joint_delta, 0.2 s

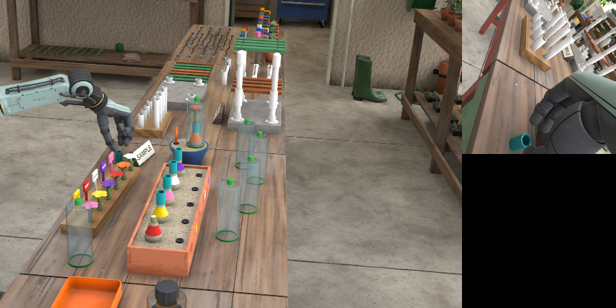R joints -31 0 101 21 -66 -51, 467 322 61, 22 0 -98, 24 97 5, 30, tips 19 31 149, 30 80 150, 8 81 149, -13 48 79. Torso joints 743. Base. Camera 1270 -1466 817, -22 90 -37, 97 25 5

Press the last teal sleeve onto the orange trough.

R501499499503502499500t500500500m500500500r500500500 B500500500
